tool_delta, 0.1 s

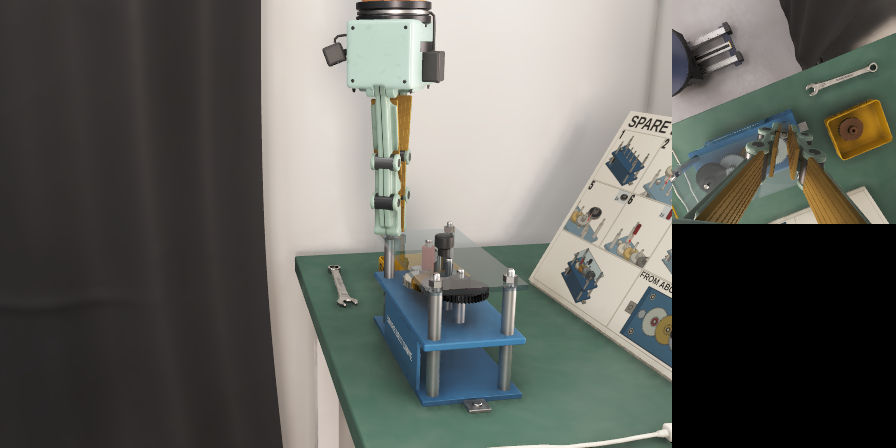R 69 217 877, 0 100 0, 35 0 94, 12. Base. Camera 370, 0 25 97, 100 0 0

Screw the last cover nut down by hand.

R500500500500500543488 B500500500
